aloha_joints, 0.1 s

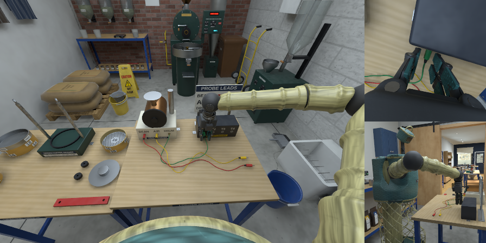R joints 107 50 66 119 91 74 -110, 652 -188 63, 5 0 -100, -5 -100 -1, 32. Torso joints 619. Base. Camera 134 -9 635, 75 -7 -66, -10 -100 0
[1.863, 0.871, 1.147, 2.075, 1.596, 1.288, -1.928, 0.28, 0.619, 0.000, 0.000, 0.000]

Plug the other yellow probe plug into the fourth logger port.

[1.869, 0.876, 1.149, 2.082, 1.601, 1.292, -1.926, 0.28, 0.619, 0.000, 0.000, 0.000]
